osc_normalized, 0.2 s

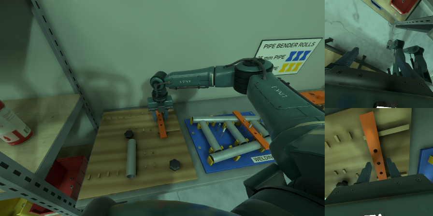R 525 -208 43, -1 0 -100, -25 -97 0, 44. L 201 421 175, 0 0 -100, 8 -100 0, 110. Base. Head -24 40. Camera 107 -34 490, 70 -31 -64, -41 -91 0

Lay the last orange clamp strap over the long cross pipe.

[-0.003, -0.001, -0.050, 0.000, 0.000, 0.000, 0.21, 0.000, 0.000, 0.000, 0.000, 0.000, 0.000, -1.00, 0.000, 0.000, 0.000, 0.000, 0.000]
